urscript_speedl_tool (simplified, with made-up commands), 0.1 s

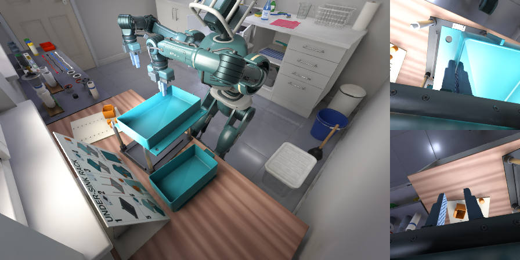R -327 463 972, 0 100 0, 64 0 -77, 32. L -142 467 698, -1 100 -1, 79 0 -62, 3. Base. Camera 742, 0 71 70, 100 0 0

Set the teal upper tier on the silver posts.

right: speedl(in_tool([0.000, 0.000, 0.000, 0.00, 0.00, 0.00]), a=5)
right: rq_move(181)
left: speedl(in_tool([-0.003, -0.075, 0.006, -0.04, 0.04, -0.02]), a=5)
left: rq_move(255)
set_base([0.000, 0.000, 0.00])
